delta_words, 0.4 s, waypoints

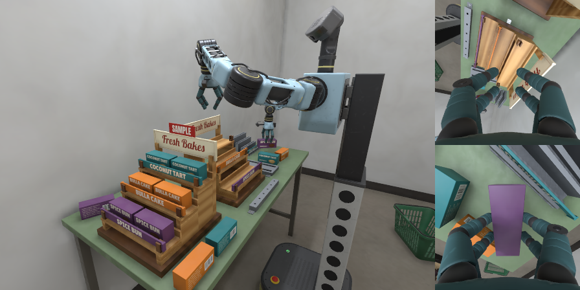R 357 447 1499, 0 100 0, -9 0 100, 42, tips 19 -29 131, 19 29 131, -19 29 131, -19 -29 131. L -29 124 940, 5 97 24, -98 0 19, 28, tips 19 22 131, 19 -22 131, -19 -22 131, -19 22 131. Base. Camera 532, 0 31 95, 100 0 0

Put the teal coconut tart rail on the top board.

R left 1 down 15 away 2 ccw 36 close 15t500509498i500485496m500485496r500515496 L right 0 tipaway 0 close 1t500500500i500500500m500501500r500500500 B500500500
